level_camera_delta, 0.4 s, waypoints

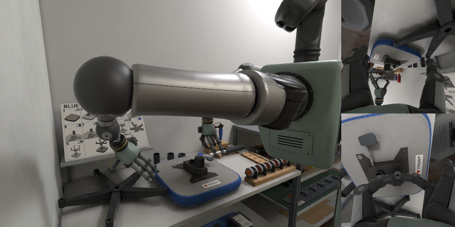R 198 363 952, 4 100 1, 41 0 -91, 11, tips 0 -16 129, 23 94 136, 0 13 130, -23 95 135. L -132 345 691, 33 84 43, -80 0 60, 126, tips 0 76 145, 23 -74 147, 0 -74 147, -23 -74 147. Base. Camera 568, 0 17 99, 100 2 0

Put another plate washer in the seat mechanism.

R425537434499503503497t500501499i500500501m500498499r500499501 L500500500 B500500500
